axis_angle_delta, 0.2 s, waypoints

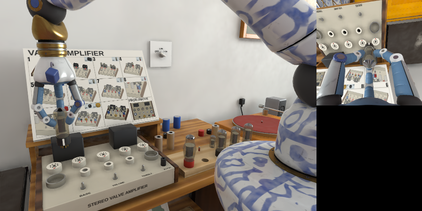R 439 432 996, 1 0 -100, 59 81 0, 24, tips 0 -20 146, 18 10 146, -17 10 145. Base. Camera -84 456 1151, 84 -48 -25, -49 -87 1

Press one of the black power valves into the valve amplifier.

position: 0.6 2.6 -1.6; rotation: 0.16 0.00 0.99 4.6; gripper: 0.9; thumb: 0.0 2.4 -1.3; index: -3.0 -2.0 -2.3; middle: 2.9 -1.6 -2.0
base: 0.0 0.0 0.0
